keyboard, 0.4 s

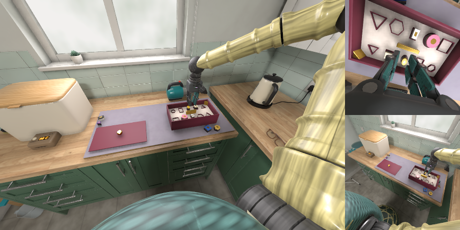R 127 448 626, 0 100 0, -96 0 -26, 25. Base. Head -20 42. Camera 583, 0 67 74, 100 0 0

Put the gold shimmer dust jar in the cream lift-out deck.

> d65 r5 s57 q7 z16
